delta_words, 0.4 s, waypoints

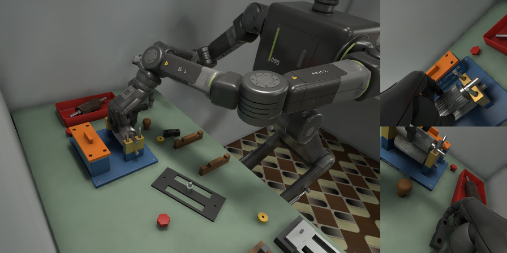R -122 524 798, 5 100 -6, -80 0 -60, 48, tips 15 4 124, 15 90 125, 6 44 74, -10 40 66, -21 39 60. L -137 457 569, 4 100 -5, 82 0 58, 19, tips 16 -23 124, 14 -70 125, 6 -45 63, -10 -43 56, -22 -42 51. Base. Camera 544, 9 60 80, 99 -14 0

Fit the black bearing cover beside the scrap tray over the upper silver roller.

R right 0 close 3t501503500i500496500m500500500r500500500l500500500 L right 1 down 1 tipaway 1 close 15t499479494i504522493m500500500r500500500l501500500
